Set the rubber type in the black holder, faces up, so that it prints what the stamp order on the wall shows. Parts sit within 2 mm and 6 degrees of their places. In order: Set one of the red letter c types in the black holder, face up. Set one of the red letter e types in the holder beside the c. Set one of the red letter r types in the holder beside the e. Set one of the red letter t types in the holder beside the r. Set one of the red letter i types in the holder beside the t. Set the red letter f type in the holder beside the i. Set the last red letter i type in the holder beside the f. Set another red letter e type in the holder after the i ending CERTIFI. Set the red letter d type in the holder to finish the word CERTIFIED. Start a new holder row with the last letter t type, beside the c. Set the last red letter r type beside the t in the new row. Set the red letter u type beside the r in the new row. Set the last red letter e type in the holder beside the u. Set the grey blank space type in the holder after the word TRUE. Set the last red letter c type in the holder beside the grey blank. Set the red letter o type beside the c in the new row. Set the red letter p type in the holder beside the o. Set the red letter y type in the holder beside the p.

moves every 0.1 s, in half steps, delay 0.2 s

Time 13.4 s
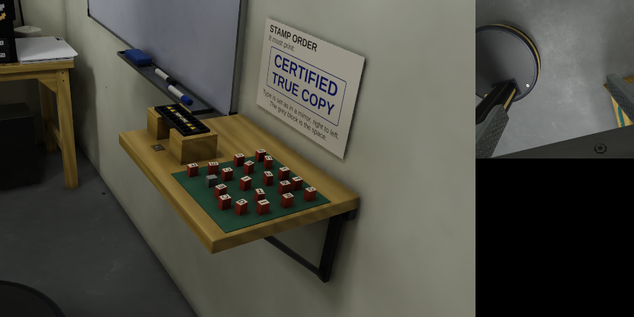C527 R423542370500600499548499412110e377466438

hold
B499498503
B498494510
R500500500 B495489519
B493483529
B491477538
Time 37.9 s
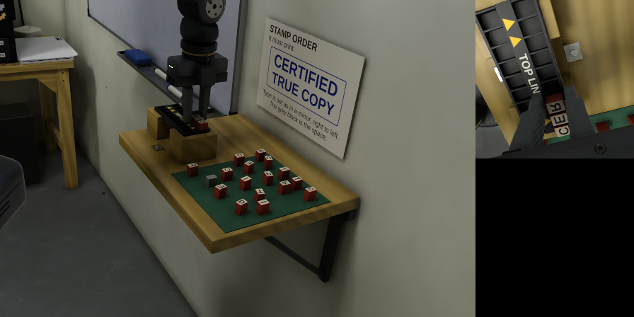C527 R486597483501600500585500553023e439482441

R535464446500550500500
R547490431500568500500
R552512423498578499500
R554524419498582499500
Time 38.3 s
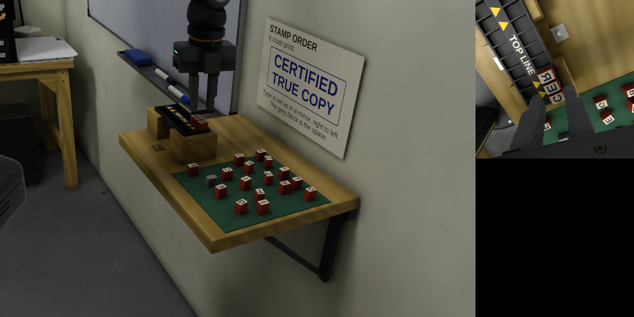C527 R491589477501600500594499534023e438478436

R553530421500582500500
R552530423500580500500
R554532419500582500500
R553532421498582499500
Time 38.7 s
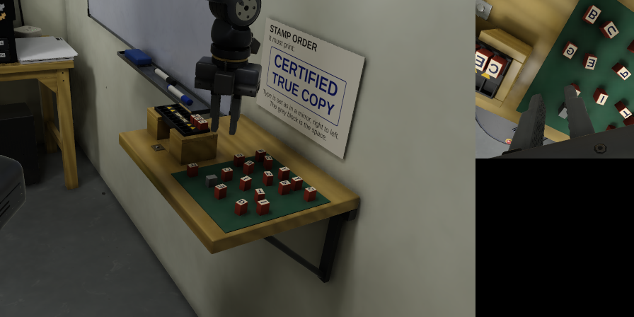C527 R502593460500600500597500474023e445481429

R550528428498580499500
R541524439500578500500
R530516452500568500500
R519510471498548499500
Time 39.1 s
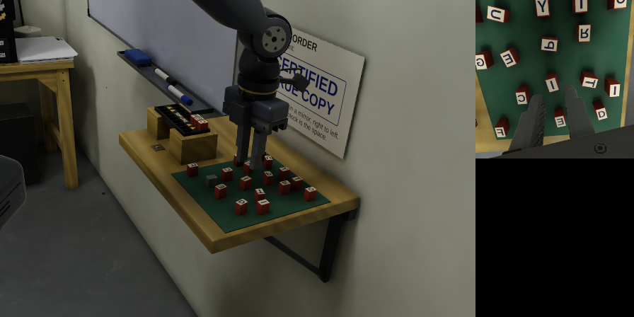C527 R514600443500600499563500423023e455486422

R511504485498528499500
R502502495
R499500497500502500500
R498498499
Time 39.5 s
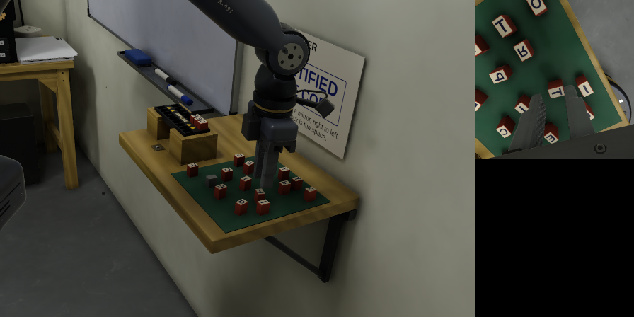C527 R520603435500600499529499404023e459489419

hold
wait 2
R497498501
R497498503
hold
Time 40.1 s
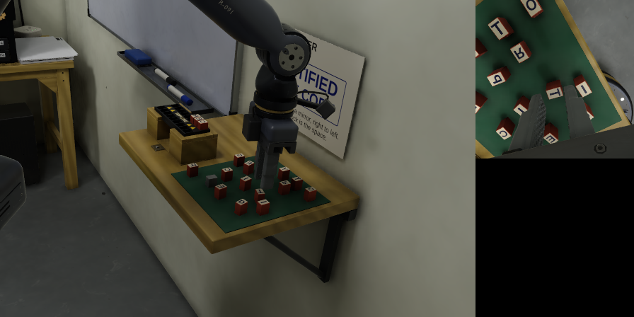C527 R520603435499600499528499404023e459489419

hold
hold
R499516497
R499532497
R500530500
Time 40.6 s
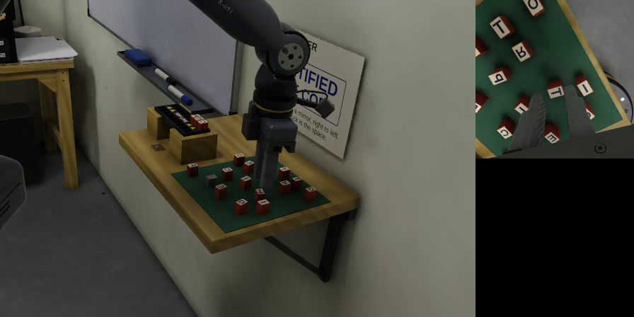C527 R519603435500600499528499404023e459489419

R500522500
R498514499
R498506499501500498477
hold
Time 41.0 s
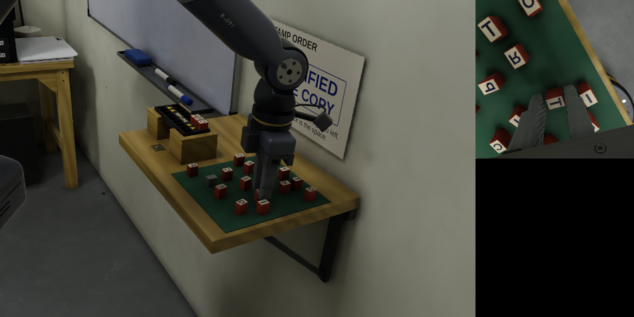C527 R520609435499600499528500404023e462492420

R498498499500500500500
hold
hold
R497486501
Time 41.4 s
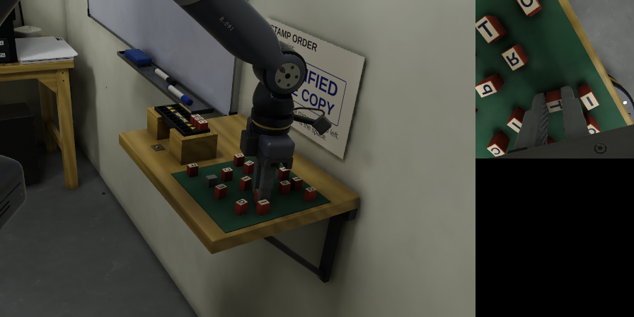C527 R520610435500600500528500404017e462492420

R497468503500496500500
R493444510500480500500
R486428522500460500500
R466430546500440500500
